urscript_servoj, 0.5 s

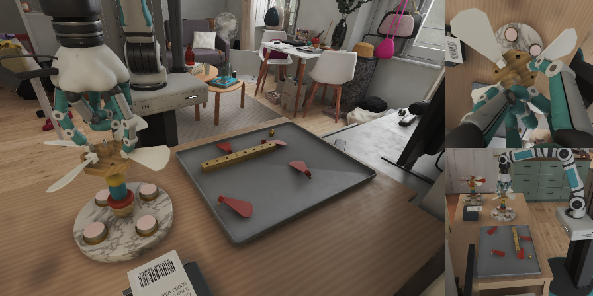R joints 24 18 90 0 73 -160, 553 -225 214, 0 -1 -100, -71 71 0, 25, tips 0 29 98, 42 -16 150, 5 -15 115, -4 -17 114, -45 -16 150. Torso joints 579. Base. Camera 959 -259 431, -68 47 -56, 55 83 3
servoj([0.4274, 0.3069, 1.5688, -0.0054, 1.2654, -2.7848])
rq_move(214)
set_thumb([0.000, 0.029, 0.098])
set_index([0.042, -0.016, 0.150])
set_middle([0.005, -0.015, 0.115])
set_ring([-0.004, -0.017, 0.114])
set_little([-0.045, -0.016, 0.150])
set_torso([0.579])
set_base([0.000, 0.000, 0.0000])

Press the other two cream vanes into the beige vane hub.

servoj([0.4181, 0.3167, 1.5316, -0.0053, 1.2982, -2.2314])
rq_move(205)
set_thumb([0.000, 0.028, 0.100])
set_index([0.037, -0.012, 0.147])
set_middle([-0.012, -0.017, 0.095])
set_ring([0.013, -0.018, 0.095])
set_little([-0.037, -0.013, 0.146])
set_base([0.000, 0.000, -0.0001])
